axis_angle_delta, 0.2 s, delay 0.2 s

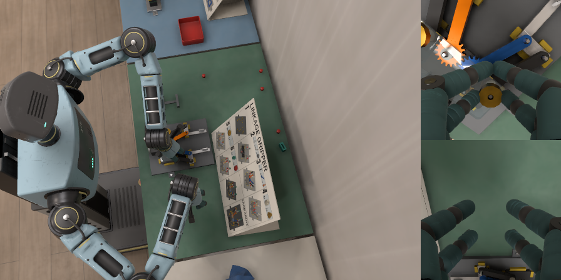R 404 -191 110, 0 -2 -100, -100 1 0, 30, tips 18 -23 131, 19 23 131, -19 23 131, -19 -23 131. L 369 28 65, 14 12 -98, 65 -76 0, 0, tips 19 9 128, 19 -5 126, -19 -18 131, -19 17 131. Base. Camera 444 -463 1371, 5 36 -93, 98 -18 -2

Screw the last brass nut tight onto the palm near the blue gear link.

right position: 0.0 0.0 0.0; gripper: 3.0; thumb: 0.0 0.0 0.0; index: 0.0 0.0 0.1; middle: 0.0 0.0 0.0; ring: 0.0 0.0 0.0
left position: 0.4 -1.2 0.0; rotation: 0.00 0.00 -1.00 45.1; thumb: 0.0 -0.2 -0.1; index: 0.0 0.2 -0.1; middle: 0.0 1.6 -0.6; ring: 0.0 -1.6 -0.6
base: 0.0 0.0 0.0
